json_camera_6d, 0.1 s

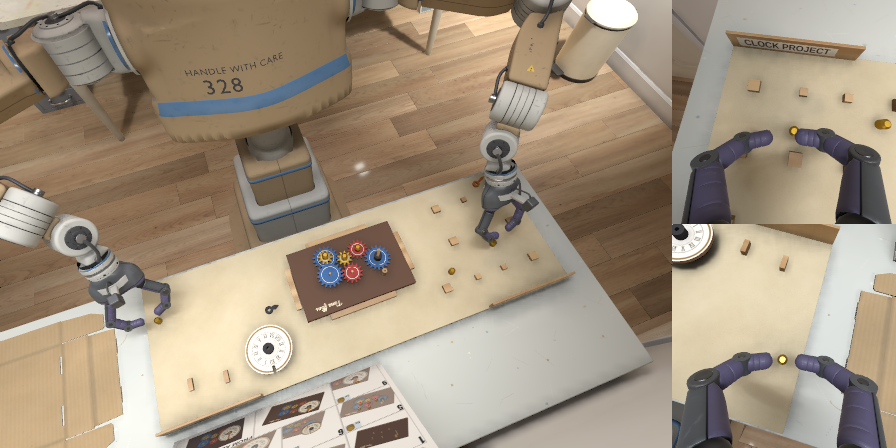R -377 196 781, 30 75 58, -82 52 -24, 23, tips 0 -20 130, 0 19 131. L 371 23 852, 27 77 58, -86 46 -21, 22, tips 0 20 130, 0 -19 131. Base. Camera 1651, -2 -44 -90
{"right": {"position": [-0.377, 0.196, 0.781], "rotation": [0.482, 0.408, -0.775, -0.823, 0.515, -0.240], "gripper": 0.023, "thumb": [0.000, -0.020, 0.130], "index": [0.000, 0.019, 0.131]}, "left": {"position": [0.371, 0.023, 0.852], "rotation": [0.433, 0.441, -0.786, -0.860, 0.463, -0.215], "gripper": 0.022, "thumb": [0.000, 0.020, 0.130], "index": [0.000, -0.019, 0.131]}, "base": [0.000, 0.000, 0.000]}

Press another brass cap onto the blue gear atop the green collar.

{"right": {"position": [-0.377, 0.195, 0.781], "rotation": [0.482, 0.409, -0.775, -0.823, 0.515, -0.240], "gripper": 0.022, "thumb": [0.000, -0.020, 0.129], "index": [0.000, 0.019, 0.130]}, "left": {"position": [0.363, 0.032, 0.847], "rotation": [0.433, 0.441, -0.786, -0.861, 0.462, -0.215], "gripper": 0.023, "thumb": [0.000, 0.019, 0.130], "index": [0.000, -0.019, 0.131]}, "base": [0.000, 0.000, 0.000]}
